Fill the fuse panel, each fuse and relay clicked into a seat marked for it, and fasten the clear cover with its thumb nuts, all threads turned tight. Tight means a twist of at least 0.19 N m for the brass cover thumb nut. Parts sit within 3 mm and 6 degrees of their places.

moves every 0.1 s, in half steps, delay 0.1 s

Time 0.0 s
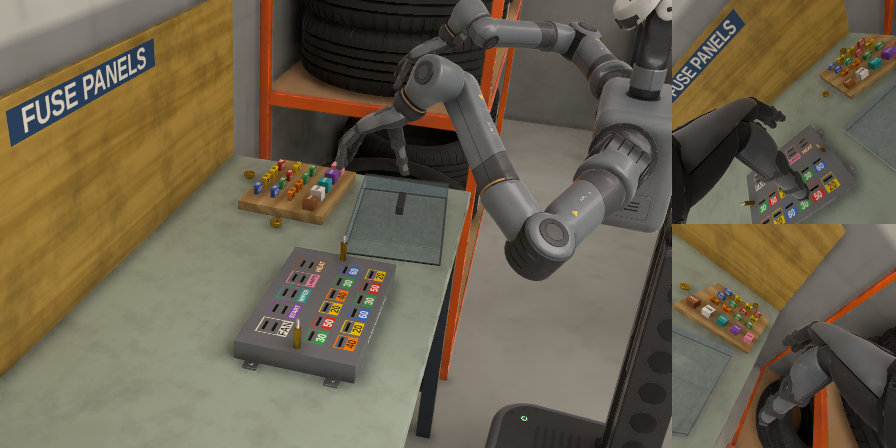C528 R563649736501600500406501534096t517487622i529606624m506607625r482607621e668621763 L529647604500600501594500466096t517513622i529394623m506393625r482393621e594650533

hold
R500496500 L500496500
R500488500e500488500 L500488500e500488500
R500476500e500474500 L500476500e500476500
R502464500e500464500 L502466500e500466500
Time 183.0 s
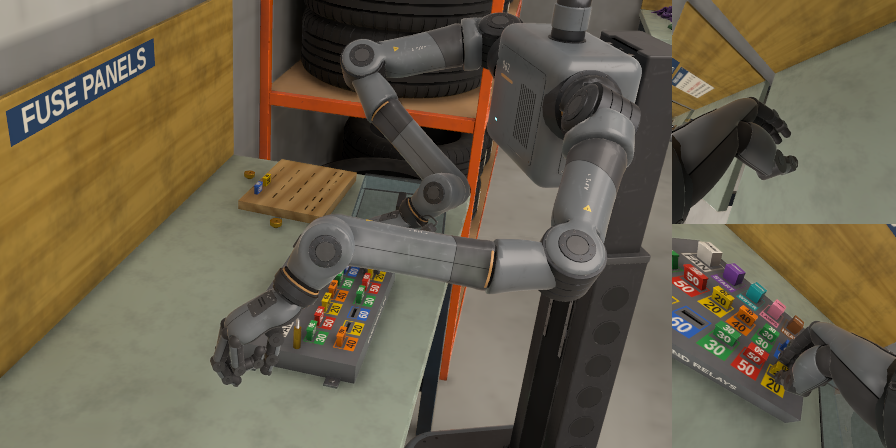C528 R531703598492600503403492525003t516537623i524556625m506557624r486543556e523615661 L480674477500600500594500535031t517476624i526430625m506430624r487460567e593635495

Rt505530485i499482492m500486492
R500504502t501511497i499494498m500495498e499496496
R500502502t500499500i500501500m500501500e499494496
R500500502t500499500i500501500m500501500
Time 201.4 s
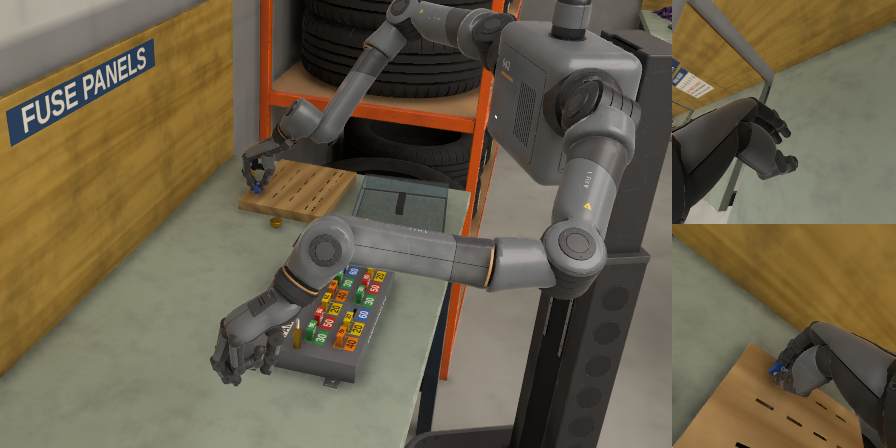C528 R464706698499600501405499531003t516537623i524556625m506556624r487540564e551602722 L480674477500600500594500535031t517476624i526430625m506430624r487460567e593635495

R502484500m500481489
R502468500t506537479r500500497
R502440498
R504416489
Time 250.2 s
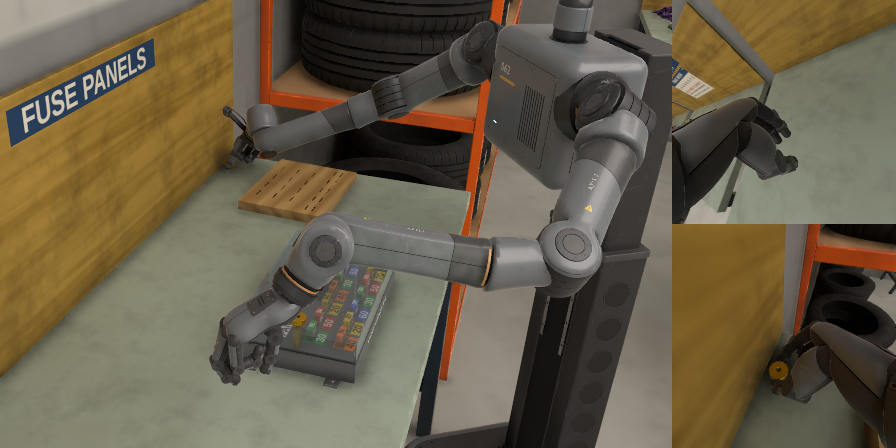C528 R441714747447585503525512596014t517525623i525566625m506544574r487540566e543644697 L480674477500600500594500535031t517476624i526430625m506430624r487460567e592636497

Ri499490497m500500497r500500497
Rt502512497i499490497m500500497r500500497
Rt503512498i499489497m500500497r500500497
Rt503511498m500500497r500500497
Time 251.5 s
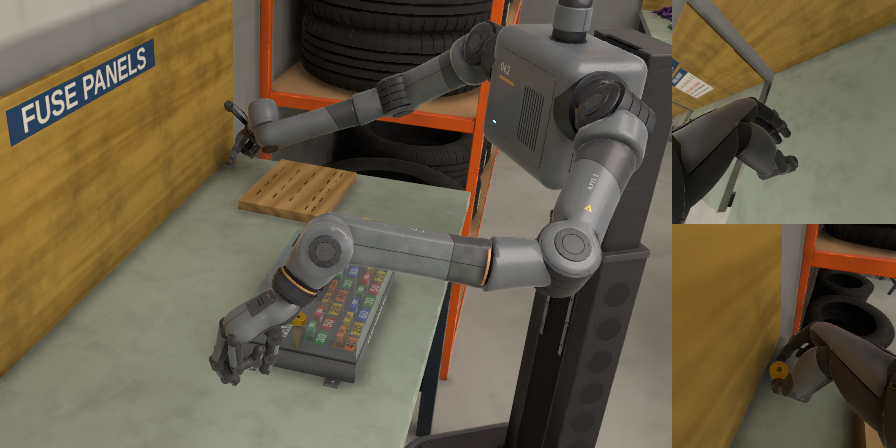C528 R443708747447585503526512596013t516526623i525566625m506545564r487542557e547644701 L480674477500600500594500535031t517476624i526430625m506430624r487460567e592636497

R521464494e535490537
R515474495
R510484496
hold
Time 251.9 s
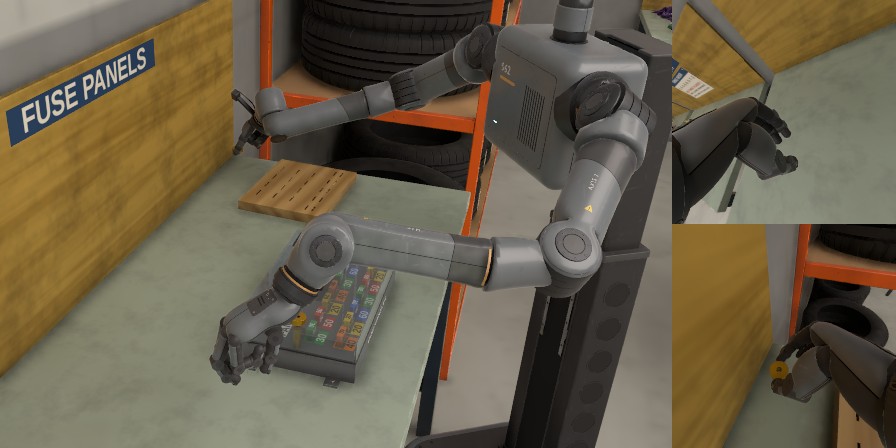C528 R447702746447585503526512596013t516526623i525566625m506545564r487542557e554642709 L480674477500600500594500535031t517476624i526430625m506430624r487460567e592636497

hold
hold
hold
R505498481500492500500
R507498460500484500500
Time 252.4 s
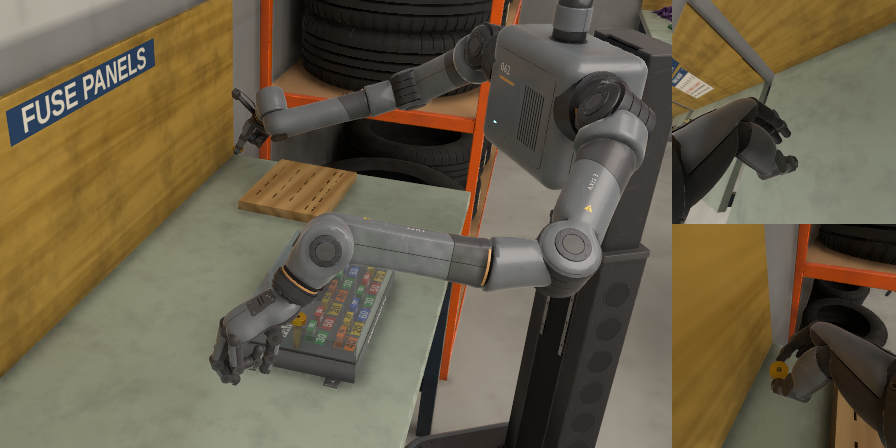C528 R447701746447585503526512596013t516526623i525566625m506545564r487542557e555642710 L480674477500600500594500535031t517476624i526430625m506430624r487460567e592636497

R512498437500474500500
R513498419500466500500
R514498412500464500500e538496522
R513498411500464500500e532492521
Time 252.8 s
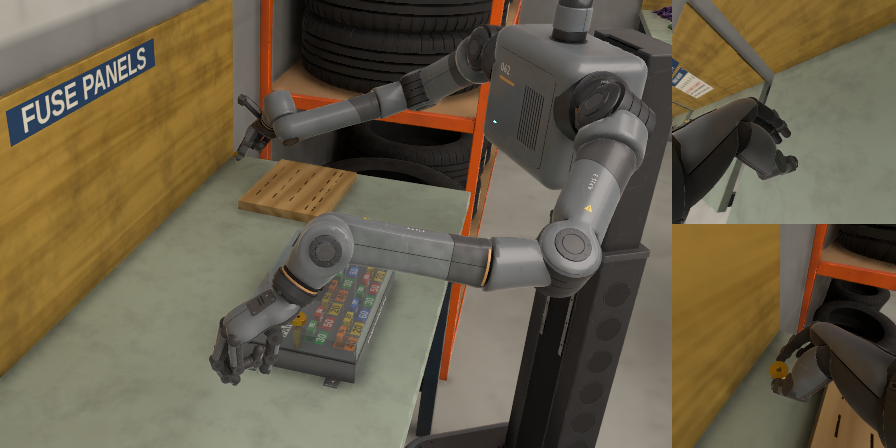C528 R450701732448585494507512599013t516526623i525566625m506545564r487542557e562643714 L480674477500600500594500535031t517476624i526430625m506430624r487460567e592636497

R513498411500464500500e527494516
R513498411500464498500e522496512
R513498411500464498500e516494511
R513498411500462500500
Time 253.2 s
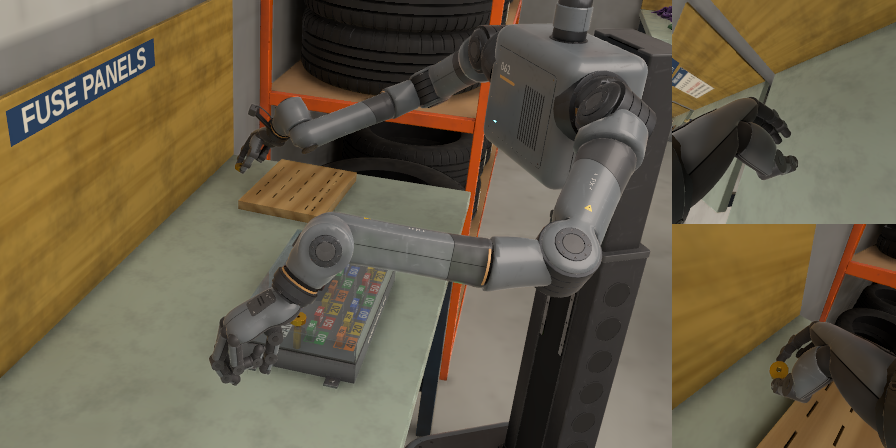C528 R453701712452585480481512597013t516526623i525566625m506545564r487542557e568642718 L480674477500600500594500535031t517476624i526430625m506430624r487460567e592636497

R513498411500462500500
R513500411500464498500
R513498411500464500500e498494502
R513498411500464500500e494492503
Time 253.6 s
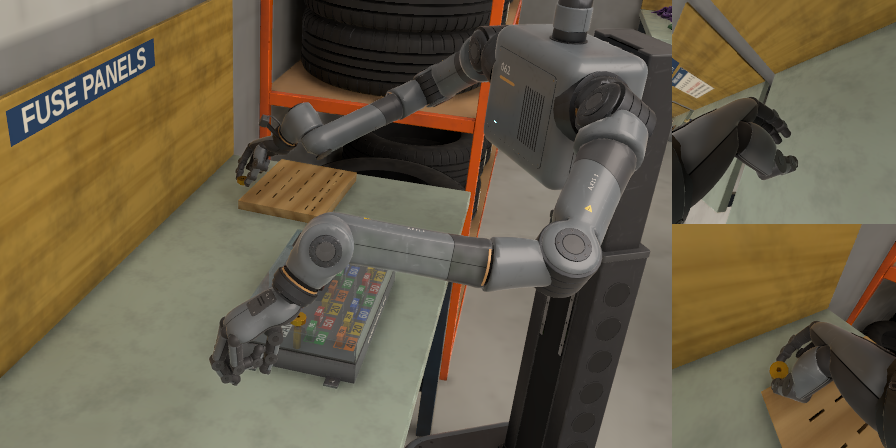C528 R456700692460586468454511588013t516526623i525566625m506545564r487542557e570642719 L480674477500600500594500535031t517476624i526430625m506430624r487460567e592636497

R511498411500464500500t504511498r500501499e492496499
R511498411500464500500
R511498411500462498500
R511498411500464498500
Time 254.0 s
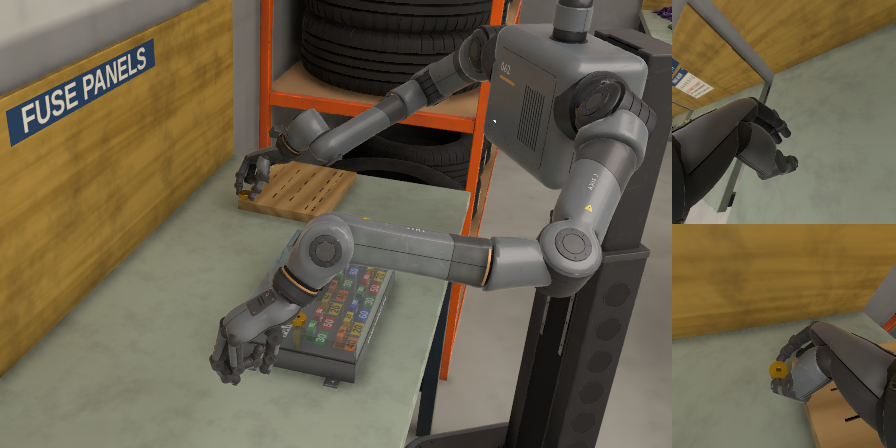C528 R460700672470586459432511572013t517526623i525566625m506545564r486543557e569641718 L480674477500600500594500535031t517476624i526430625m506430624r487460567e592636497

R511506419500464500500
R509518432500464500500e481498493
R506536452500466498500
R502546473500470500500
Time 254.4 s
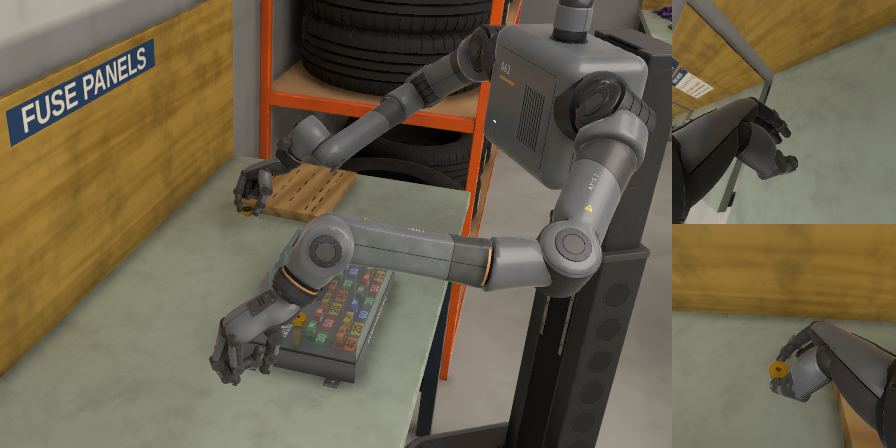C528 R463702653483586453415511551013t518526624i525566625m506545564r486543556e565642716 L480674477500600500594500535031t517476624i526430625m506430624r487460567e592636497

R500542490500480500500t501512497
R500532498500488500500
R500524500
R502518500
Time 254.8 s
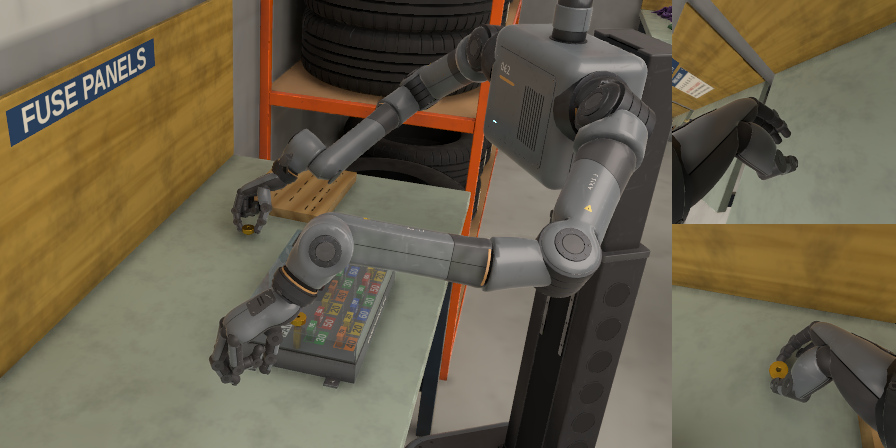C528 R463711650492587451407512536013t517526623i525566625m506545564r486543556e562643714 L480674477500600500594500535031t517476624i526430625m506430624r487460567e592636497

hold
hold
R500500502
hold
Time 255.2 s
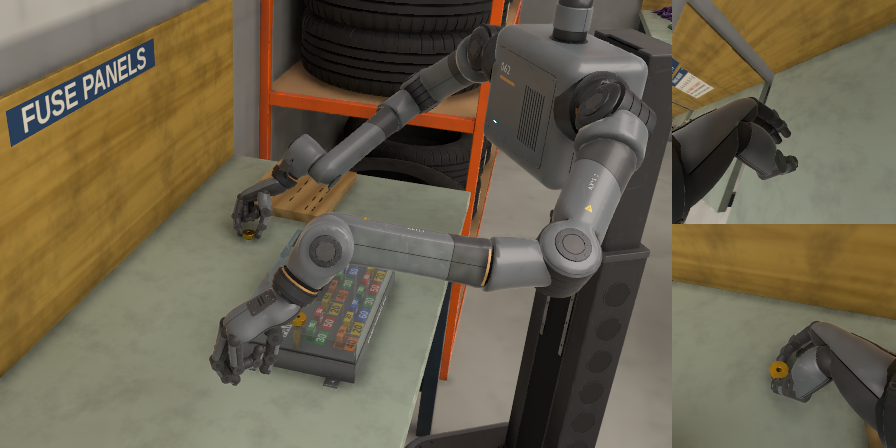C528 R463713650492587451407512535013t517526623i525566625m506545564r486543556e563644713 L480674477500600500594500535031t517476624i526430625m506430624r487460567e592636497

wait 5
R502502500
hold
R500500500
hold
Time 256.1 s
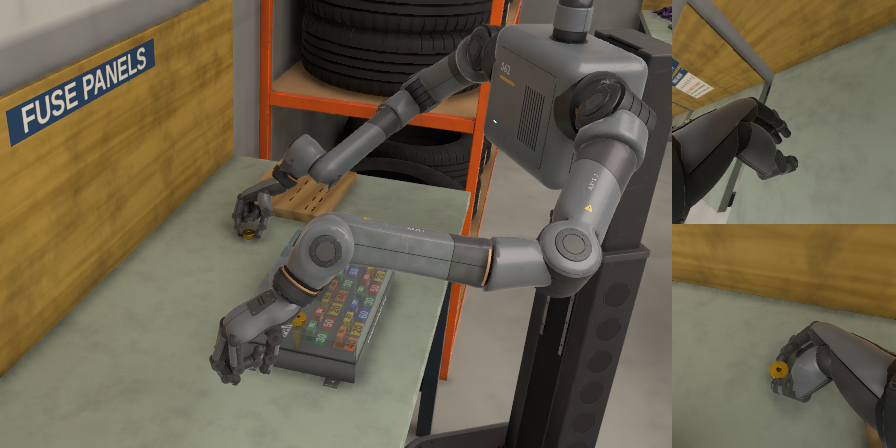C528 R464714650492586450407512536012t517527623i525566625m506545564r486543556e563644713 L480674477500600500594500535031t517476624i526430625m506430624r487460567e592636497

Rt502508498i499491498
Rt501503499i500497499
Rt500499500i500501500
Rt500499500i500501500
Rt500498500i500502500
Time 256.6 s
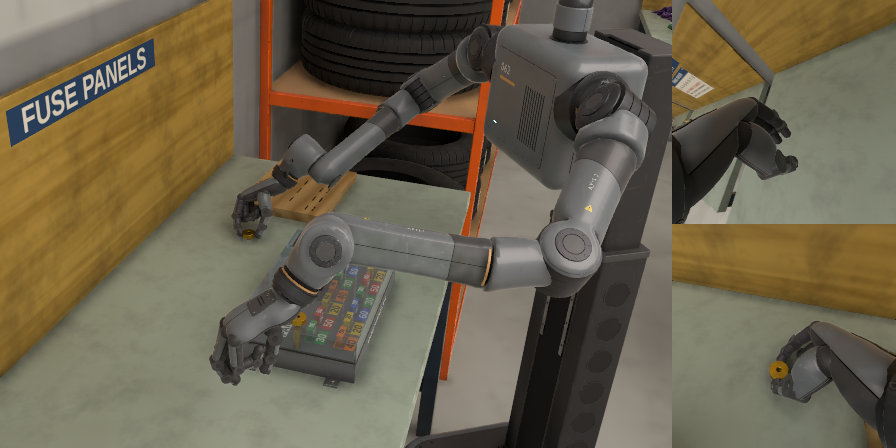C528 R463714650492587451407512536014t517525623i525567625m506545564r486543556e563644713 L480674477500600500594500535031t517476624i526430625m506430624r487460567e592636497

Rt500498500i500502500
Rt500494500i501506500m500499502r500499502
Rm500499505r500499505
Rm500498507r500499505
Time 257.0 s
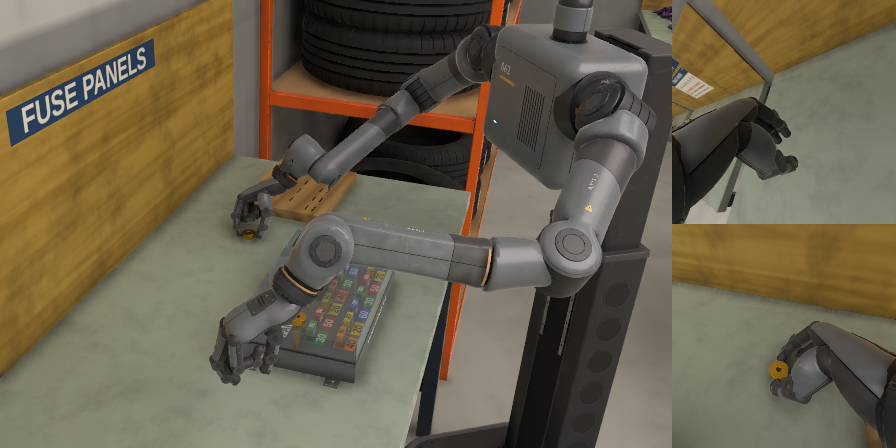C528 R463714650492587451407512536018t517523623i526570625m506545564r486543557e563644713 L480674477500600500594500535031t517476624i526430625m506430624r487460567e592636497

Rm500499507r500499505
Rm500500506r500499505
Rr500499505
R500498500502500500500t500497500i500503500
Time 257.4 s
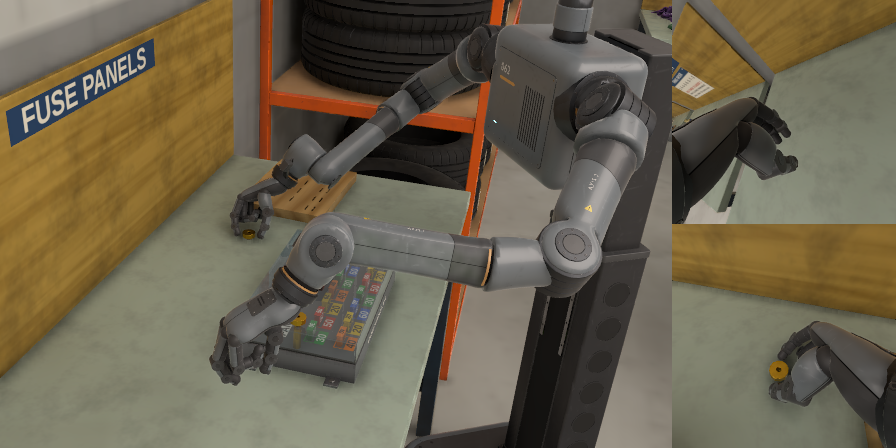C528 R463714650492587451407512536023t517519623i526574625m506543572r487541563e563644713 L480674477500600500594500535031t517476624i526430625m506430624r487460567e592636497

R500490498510496498500t500495500i500505500m500500501
R499482496520490499500t500497500i500503500
R499476496526488500500t500493500i501506500
R499470494530486499500t500493500i501506500
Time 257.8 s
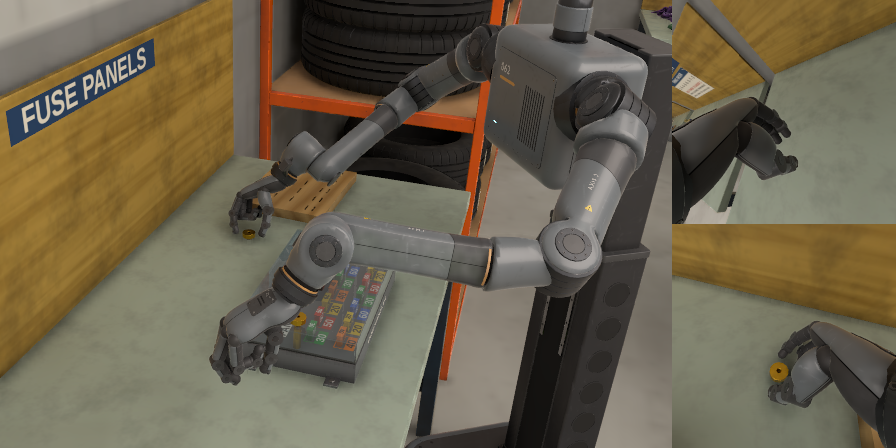C528 R463712650494590457406509533029t517515623i526578625m506544574r487541566e560642714 L480674477500600500594500535031t517476624i526430625m506430624r487460567e592636497

R499470492534486496500
R499468492534486496500t500497500e462474494
R498470490534486498500e464476492
R498472490532486499500
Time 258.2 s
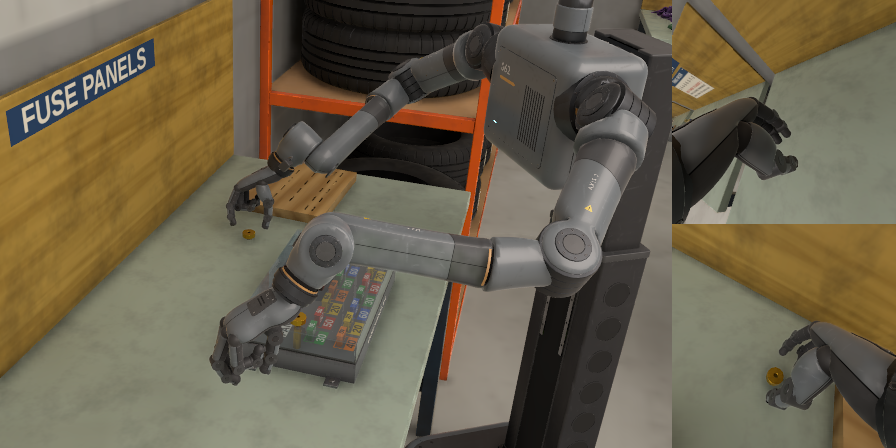C528 R463706649498598480403503524038t517509623i527583625m506544575r487541566e554637713 L480674477500600500594500535031t517476624i526430625m506430624r487460567e592636497

R499478492524490498500
R499486494516492499500
R500494498508496499500
hold
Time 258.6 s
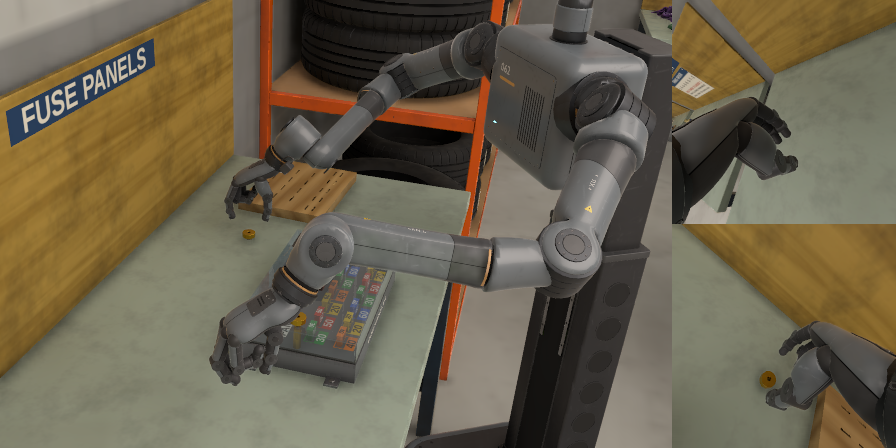C528 R463701648500600499401500517039t517508623i527583625m506544575r487541566e548635711 L480674477500600500594500535031t517476624i526430625m506430624r487460567e592636497

hold
R500500500500500500500
Ri500501500
Rt500498501i500504501m500500505
Rt500491501i501511501m500506523
Rt500484500i502516500m500529543
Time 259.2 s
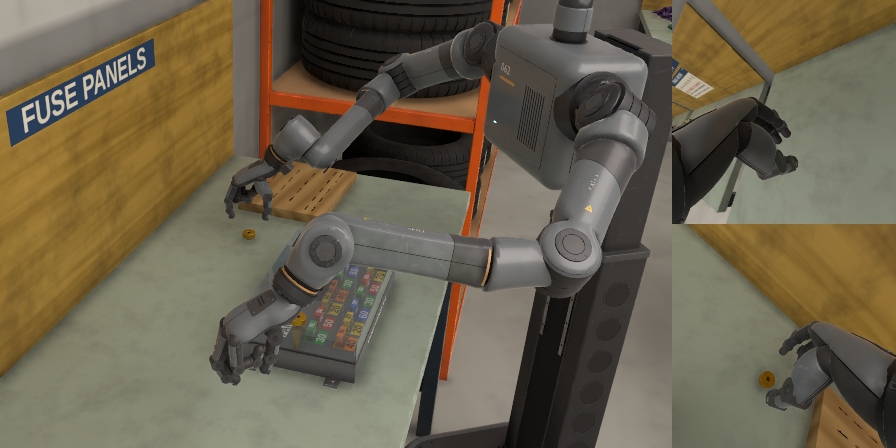C528 R463701648500600500401500516039t517508623i527584625m506544575r487541566e548635710 L480674477500600500594500535031t517476624i526430625m506430624r487460567e592636497

Rt500482498i501515499m500552543
Ri501511497m500553526
Ri501506498m500538507
Rm500519500
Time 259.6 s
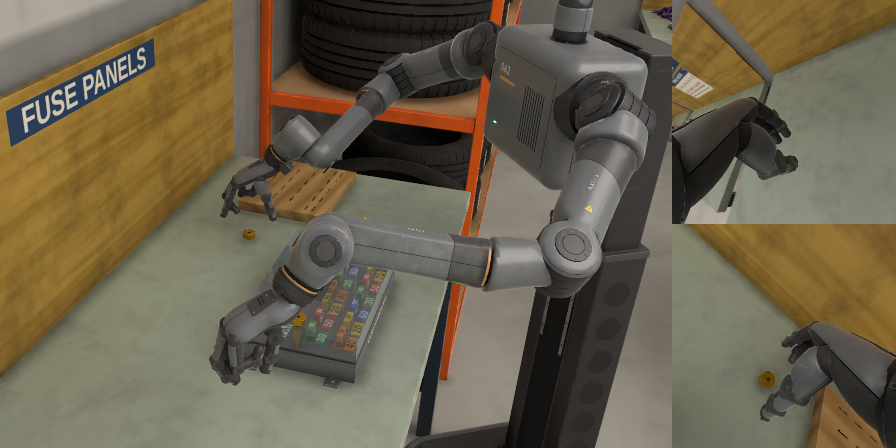C528 R463701648500600500401500516089t516490623i529603625m506588624r487541566e548635710 L480674477500600500594500535031t517476624i526430625m506430624r487460567e592636497

hold
hold
hold
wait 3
R502500500500490500500t500505501i500499500m500499500
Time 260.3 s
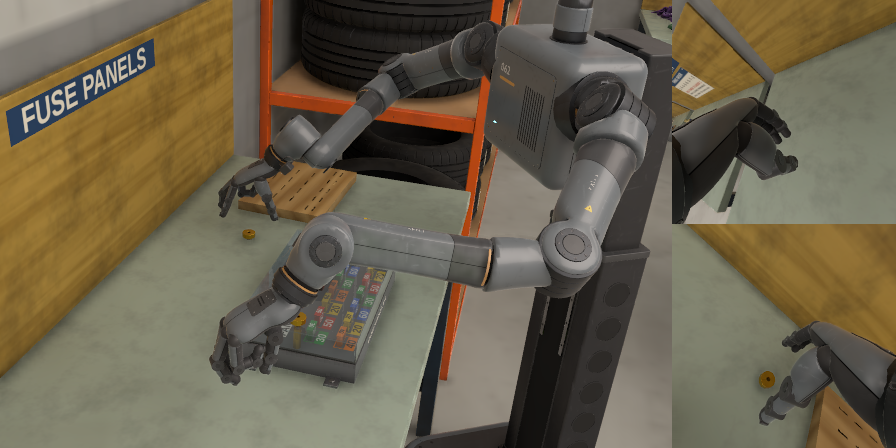C528 R463701648500600500401500516096t516488622i529604624m506607624r487541566e548635710 L480674477500600500594500535031t517476624i526430625m506430624r487460567e592636497

R502502500500480500500t500512502i499494501m500493500
R500504500500478500500t500517501i499490500m500488500
R500504500500478500500t500514500i499491499m500488500
R500502500500476500500t500510500m500488500
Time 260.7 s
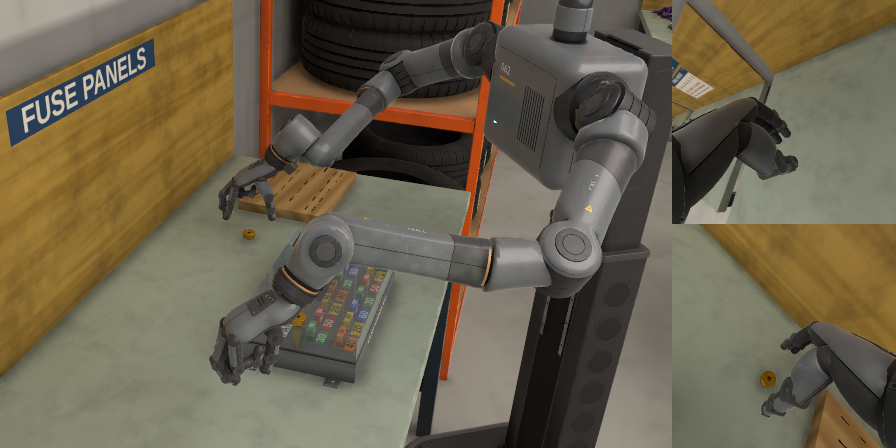C528 R463701648500600500400500505083t516498624i528596626m506601624r487541566e549633712 L480674477500600500594500535031t517476624i526430625m506430624r487460567e592636497

R500502500500478500500t500511500i499494499m500488500
R500502502500478500500t500510500i499490500m500488500
R500504502500478500500i499488500m500488500
R500504500500478500500i499488500m500488500
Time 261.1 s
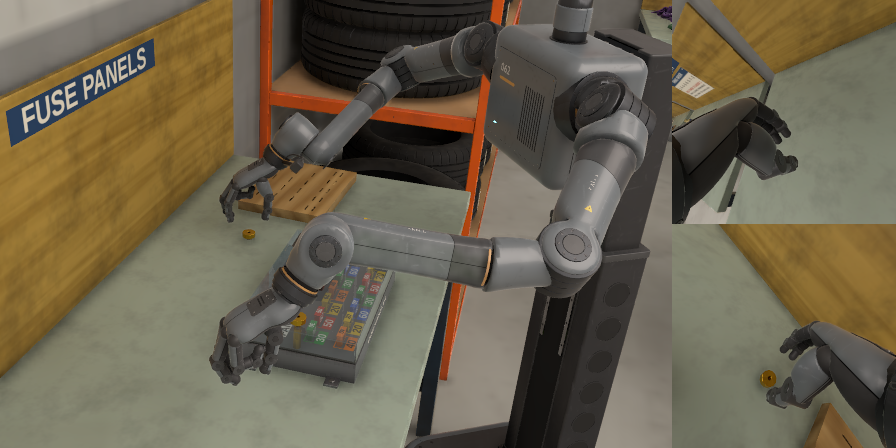C528 R463702648500600500401500487057t517513624i527586625m506586624r487541566e549630714 L480674477500600500594500535031t517476624i526430625m506430624r487460567e592636497

R500502500498478500500t500502500i500495500m500495500
R500502500498478500500t500502500i500495500m500495500
R500504502500478500500t500503500i500497500
R500504502500478500500t500504500
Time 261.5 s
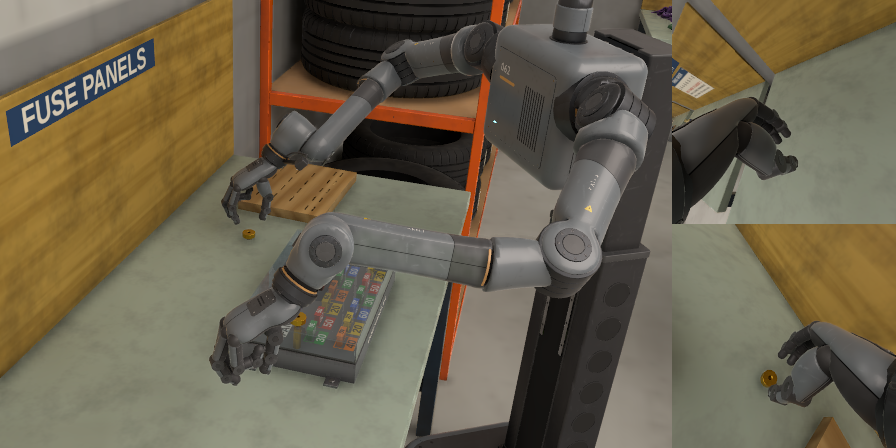C528 R463703648500600500405500470043t517516624i526576625m506576625r487541566e549627715 L480674477500600500594500535031t517476624i526430625m506430624r487460567e592636497

R500502500500478500500t500501500
R500502500500478500500t500505499i500497499m500497499r500500499
R500504500500478500500t500501500i500499500m500499500r500499500
R500502500500480500500t500505500i500497500m500498500r500500499
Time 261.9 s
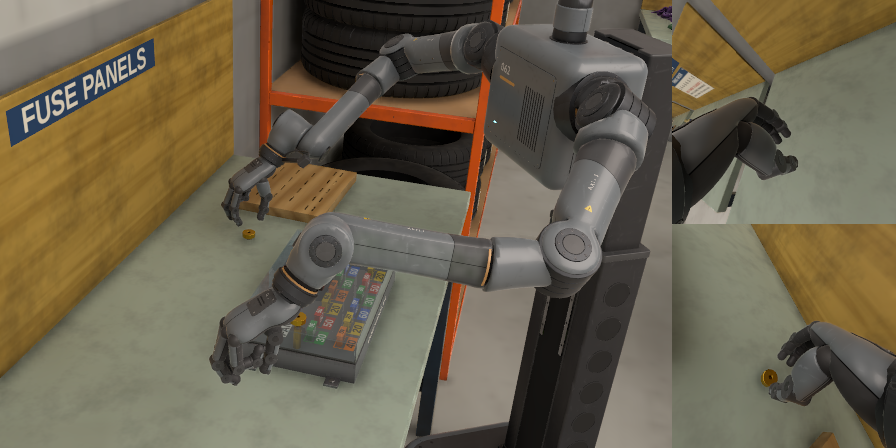C528 R463703648500600500411500454037t517519623i526573625m506573624r487541566e548624716 L480674477500600500594500535031t517476624i526430625m506430624r487460567e592636497

R502502502500484500500t500500501i500501500m500501500r500500501
R500500502500488500500i500501500m500501500
R500500500500492500500t500498500e494488499
R500500500500496500500e494488499
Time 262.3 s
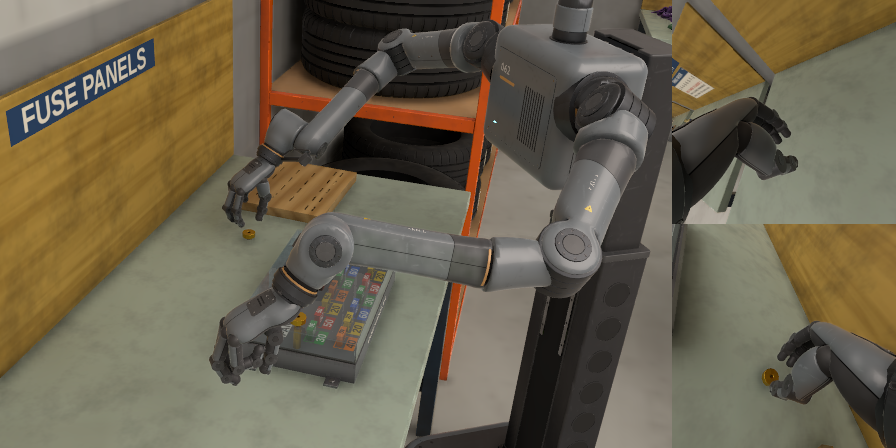C528 R463704648500600500418500443034t517522624i526572624m506572624r487540567e547621716 L480674477500600500594500535031t517476624i526430625m506430624r487460567e592636497

R500500500e496494499
hold
hold
R500512500
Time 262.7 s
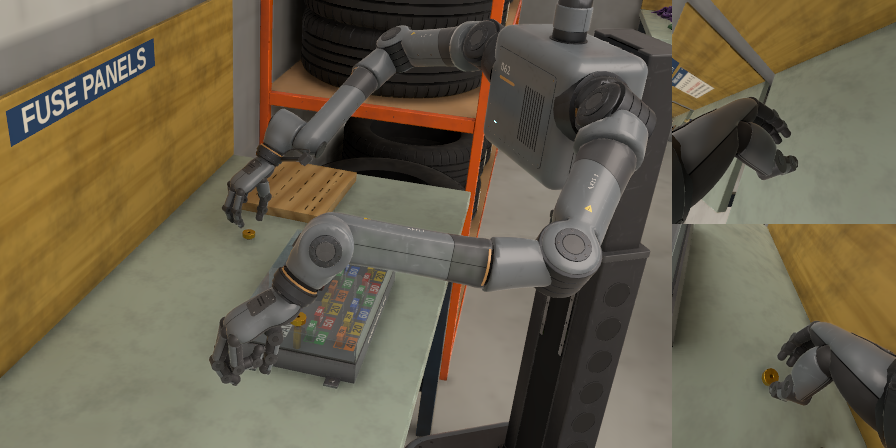C528 R463704648500600500419500442036t517521624i526573625m506573624r487540567e546620716 L480674477500600500594500535031t517476624i526430625m506430624r487460567e592636497

R500524500
R500532500
R500536500t500503500i500498500m500498500
R500530500t500505500i500495500m500496500
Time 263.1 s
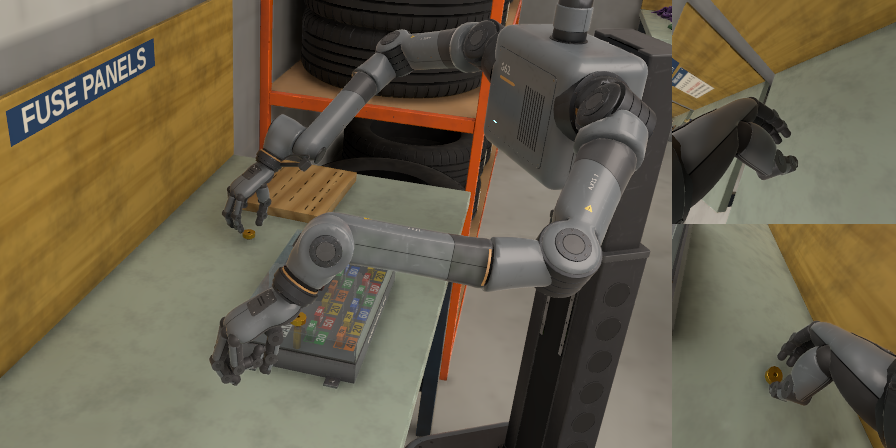C528 R463708648500600500419500442036t517520624i526573625m506573624r487540567e546622714 L480674477500600500594500535031t517476624i526430625m506430624r487460567e592636497

R500518500t500505500m500496500
R500508500t500505500i500495500m500496500
Rt500504500i500495500m500496500
Rt500499500i500501500m500496500
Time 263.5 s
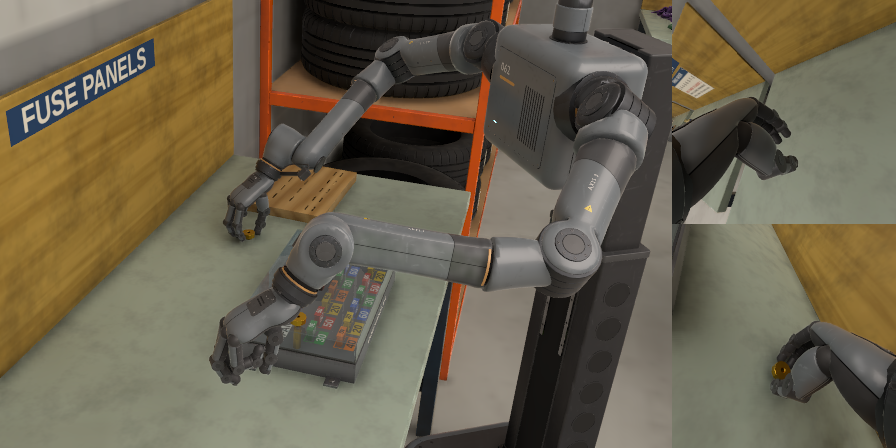C528 R463713648500600500419500442027t517525624i525568625m506569624r487540567e546626713 L480674477500600500594500535031t517476624i526430625m506430624r487460567e592636497

Ri500501500m500496500
Rt500501500i500499500m500501500
Rt501507499i500496500m500500499r500500499
Rt501509498i500495499m500498499r500500497
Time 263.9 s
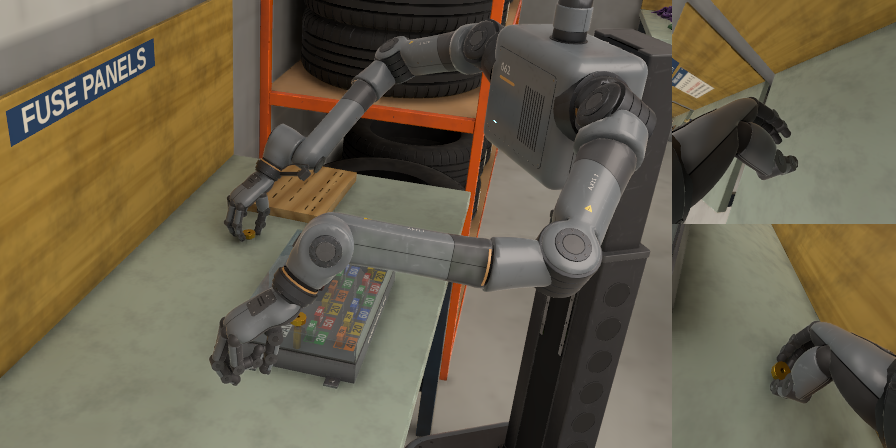C528 R463713648500600500419500442026t517524624i525568625m506565625r487540567e546626713 L480674477500600500594500535031t517476624i526430625m506430624r487460567e592636497

Rt501506499m500498500
Rt500506499i500495499m500498500r500500497
Rt500507499i500494499m500497500r500500497
Rt501508498m500497499r500500497
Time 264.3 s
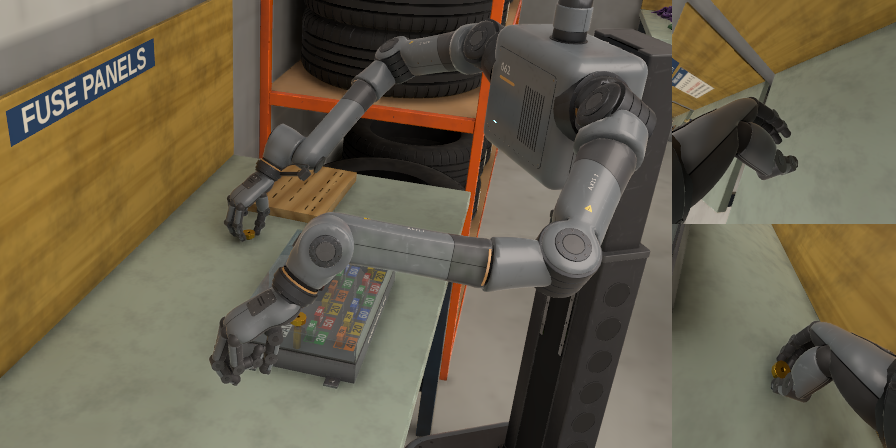C528 R463713648500600500419500442023t517526624i525567625m506566624r487540564e546626713 L480674477500600500594500535031t517476624i526430625m506430624r487460567e592636497

Rt501509498r500500497
R500498500r500500497 L500500502500498500500t500502500i500498500m500498500
R500486500500496500500i500494498 L505500515500492500500
R500470500500490500500r500501497 L510504533500484500500
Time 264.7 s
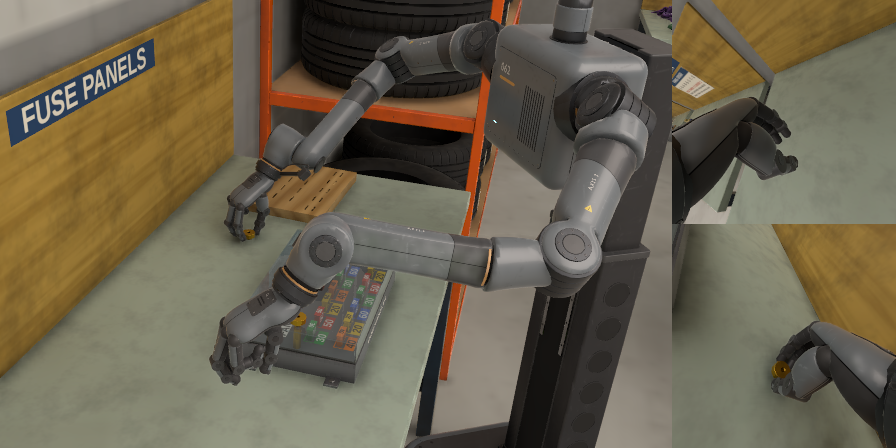C528 R463713648500600500419500442023t516527623i525567625m506565624r487541560e546626713 L480674477500600500594500535031t517477624i526429625m506430624r487460567e592636497

R500454500500480500500t502509498m500497499 L514506546500474500500
R500446500500470500500t502510498i499493499 L518506556500468500500
R502446500500466500500t502511497i499493498m500496498r500501499 L519506562498466500500
R504448497500464500500t501512497 L517506562498466500500
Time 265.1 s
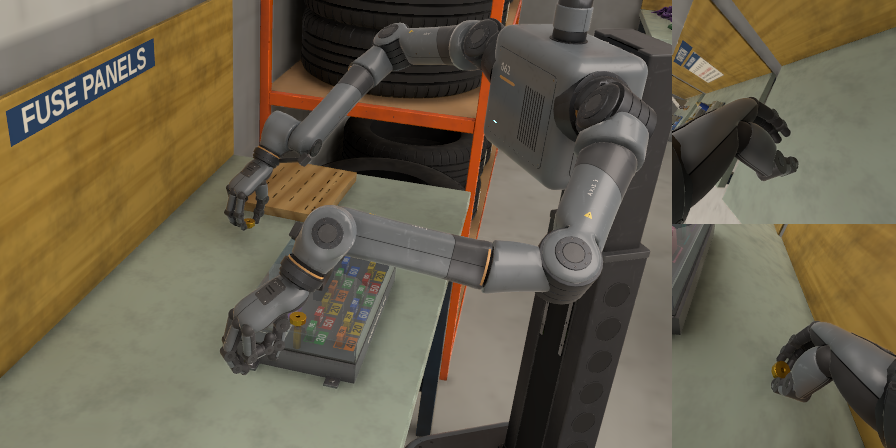C528 R463704648500600500428500431023t517527624i525567625m506565624r487541557e543616714 L483675486500600501586500552034t517478624i526428625m506428624r487460567e594641499

R506452497502464500500i499492498m500495498r500501499 L516506560500466500500
R509454494502464500500m500496499 L517506562500466500500
R515458491500464498500 L519508562500468498500
R516460489500464498500 L519508562500468498500
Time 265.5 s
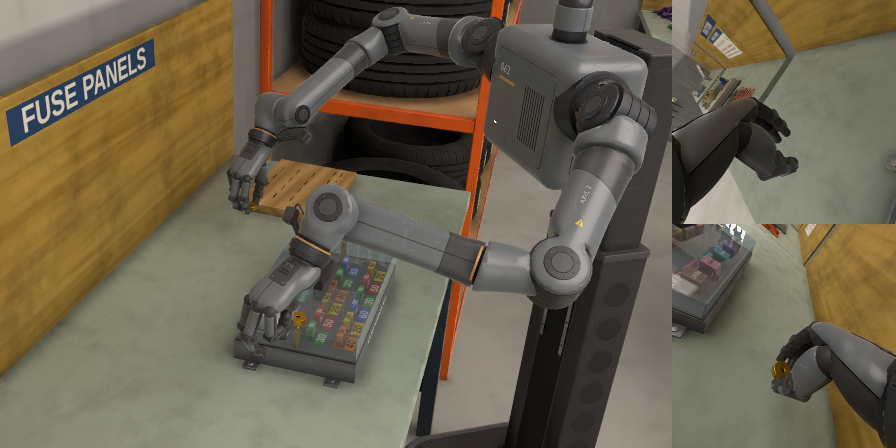C528 R464695648499600500446500416022t516527623i525567625m506564624r486542557e542608715 L486676498499600500572500570034t517478624i526428625m506428624r487460567e592646505

R516466487500464500500 L517506562500466500500
R518468485500464500500 L517506562500466500500
R522472484500464498500 L518508560500468500500
R526476483500464498500 L518506560500468500500e476512539
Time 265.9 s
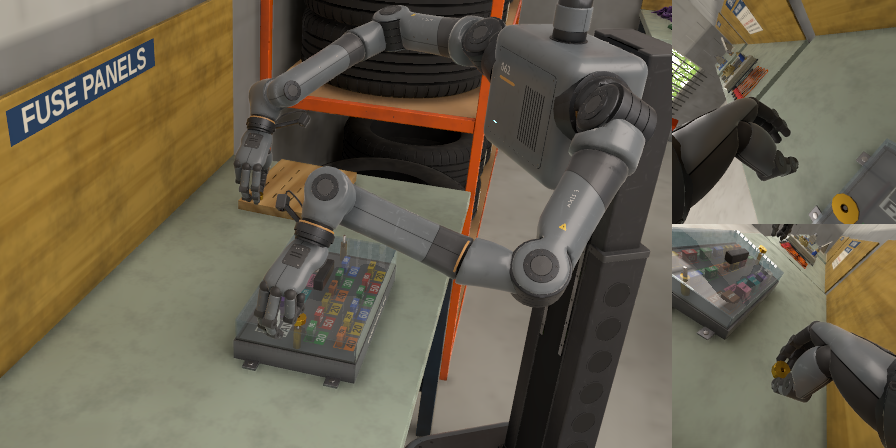C528 R468686645499600500475500403022t516527623i525567625m506565624r486543556e541607714 L490678514499600500549500587034t517478624i526428625m506428624r487460567e588651513

R529480481500466500500 L517506562500466498500e474510541
R533482478500466500500 L516508560500466498500
R534486476500464500500 L515514554500468500500e481520558
R536490476500464500500 L512518545500470500500e492538597
